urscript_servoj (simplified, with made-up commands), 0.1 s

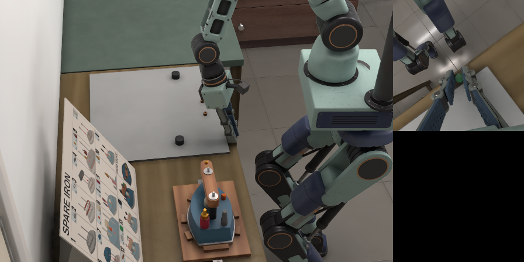R joints -1 30 12 130 3 35 -155, 302 99 806, -28 8 -96, 26 96 0, 17. Torso joints 320. Base. Camera 420 1418 1988, -1 -75 -66, -100 1 1
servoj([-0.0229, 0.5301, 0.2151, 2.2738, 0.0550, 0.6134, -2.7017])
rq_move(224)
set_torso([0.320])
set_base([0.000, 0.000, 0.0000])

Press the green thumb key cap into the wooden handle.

servoj([-0.0206, 0.5180, 0.2177, 2.2754, 0.0564, 0.6235, -2.7015])
rq_move(242)
